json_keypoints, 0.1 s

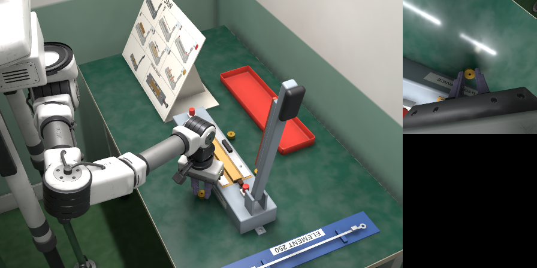R 559 -190 26, 0 0 -100, -76 65 0, 24. Base. Camera 359 -1028 1055, 17 71 -69, 96 -27 -3
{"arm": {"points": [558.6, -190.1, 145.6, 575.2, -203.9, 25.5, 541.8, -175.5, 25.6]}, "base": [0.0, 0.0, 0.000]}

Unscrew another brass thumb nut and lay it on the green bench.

{"arm": {"points": [558.6, -190.1, 144.6, 581.0, -208.7, 24.5, 536.1, -170.7, 24.7]}}
